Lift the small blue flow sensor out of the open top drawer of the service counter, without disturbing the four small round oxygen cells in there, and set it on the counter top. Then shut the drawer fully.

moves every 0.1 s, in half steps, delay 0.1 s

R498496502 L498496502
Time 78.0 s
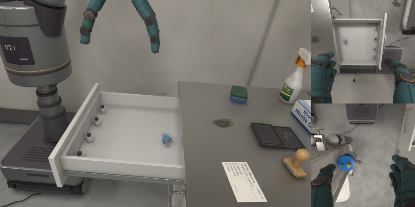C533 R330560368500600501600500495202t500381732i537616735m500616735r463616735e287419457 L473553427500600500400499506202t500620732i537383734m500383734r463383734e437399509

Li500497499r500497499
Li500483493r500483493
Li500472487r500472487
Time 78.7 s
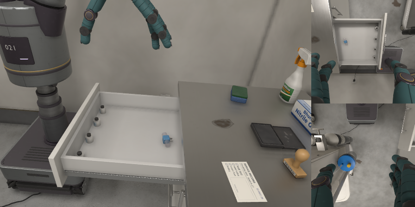C533 R330560368500600501600500495202t500381732i537616735m500616735r463616735e287419457 L473553427499600500400499506202t500620732i537343713m500383734r463343713e437399509

hold
L498500502t500499500m500501500
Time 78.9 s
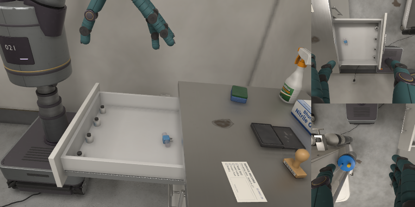C533 R330560368500600501600500495202t500381732i537616735m500616735r463616735e287419457 L473553427499600500400499506202t500620732i537336707m500383734r463336707e437399509

L500516502496492496500t500494500m500506500
L502538502490482495500t500488500m500512500
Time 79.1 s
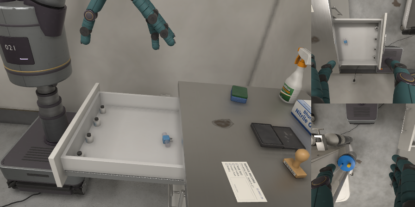C533 R330560368500600501600500495202t500381732i537616735m500616735r463616735e287419457 L474554426500600500400500506202t500619732i537335706m500384735r463335706e437399509

L504560502486476493500t500489500m500512500
L510574501485470489500t500491500m500511500
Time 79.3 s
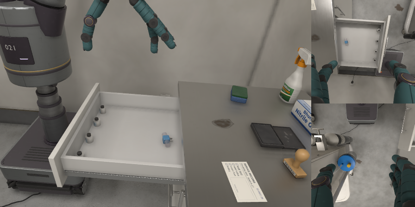C533 R330560367500600501600500495202t500381732i537616735m500616735r463616735e287419457 L474559426502600496400502498190t500611732i537335706m500393735r463335706e437399508

L510578499483468487500t500493500m500511500
L512578497483468487500t500494500m500511500
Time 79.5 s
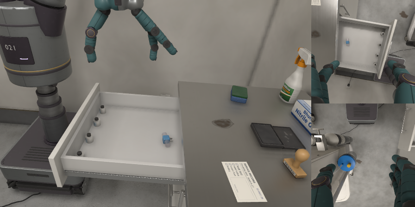C533 R330560368500600501600500495202t500381732i537616735m500616735r463616735e287419457 L476568426506600492401505486178t500606732i537336706m500399735r463335706e438401506

L512576499481468489500t500494500m500511500
L512576499481470489500t500493499m500511500
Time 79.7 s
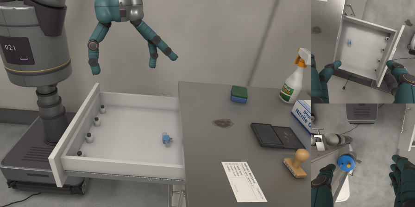C533 R330560368500600501600500495202t500381732i537616735m500616735r463616735e287419457 L478576425511599488404508474167t500602733i537336706m500407735r463336706e439402502

L510566499483474489500t500492499m500511500e481524421
L508554500487478489500t500492499m500511500e465524412
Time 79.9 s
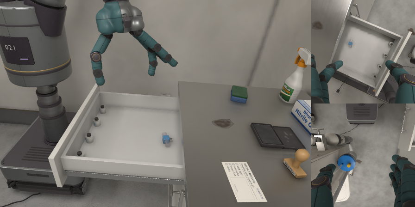C533 R330560368500600501600500495202t500381732i537616735m500616735r463616735e287419457 L479585424516597483407509464156t500598732i537336706m500413735r463336706e439405495

L510548499489478491500t500491500m500511500e446528397
L510552499489478491500t500491500m500512500e424540372
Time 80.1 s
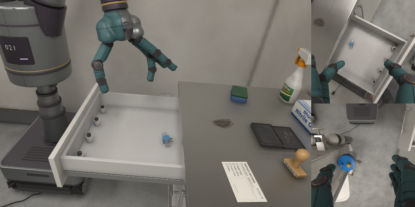C533 R330560368500600501600500495202t500381732i537616735m500616735r463616735e287419457 L480590424520596481411510456144t500593732i537336706m500420735r463336706e436407488

L516554497487476489500t500491500m500512500e413554359
L520558497487474487500t500490500m500512500e415570357
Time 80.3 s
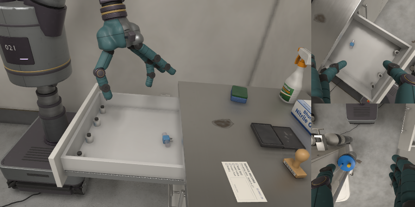C533 R330560368500600500600500495202t500381732i537616735m500616735r463616735e287419457 L482597424523595479415509448132t500588732i537336706m500428735r463336706e431411477

R498498504 L526566496485470485500t500490500m500512500e425588362
L530572496485468485500t500490500m500511500e434604368
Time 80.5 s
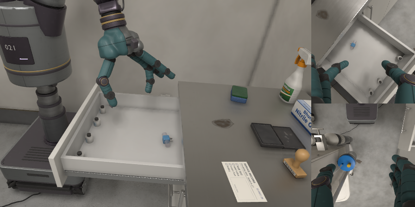C533 R330560367500600500600500495202t500381732i537616735m500616735r463616735e287419457 L484603423529593477421509440120t500583732i537336706m500435735r463336706e424416465

L534572498485468485500t500490500m500505500e438614378
L534570498483468485500t500490500m500504500
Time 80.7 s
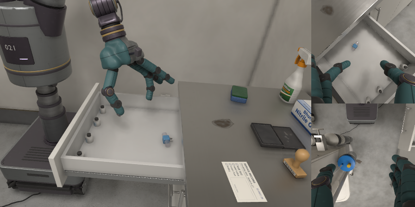C533 R330560368500600500600500495202t500381732i537616735m500616735r463616735e287419457 L488611422535591476429509430107t500577732i537336706m500441735r463336706e419426453

L534570496483468485500t500490500
L538570496483468485500t500489500
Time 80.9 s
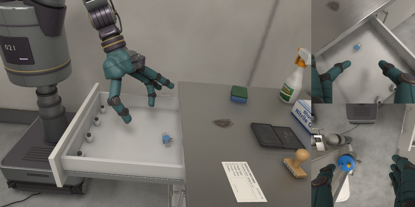C533 R330560368500600500600500495202t500381732i537616735m500616735r463616735e287419457 L492619421541588475438507422101t500571732i537336706m500443735r463336706e415436443

L540566496483468485500t500489500e459624426
L540560498485470487500t500496500i500502501m500508499r500502501e464616440
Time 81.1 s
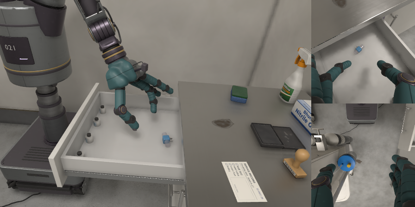C533 R330560368500600500600500495202t500381732i537616735m500616735r463616735e287419457 L496626420548584475448505415094t500565732i537336706m500444735r463336706e412448435

L536550498487476489500i500501500m500501500r500501500e469600454
L526534498489482491500t500499500i500499499r500499499
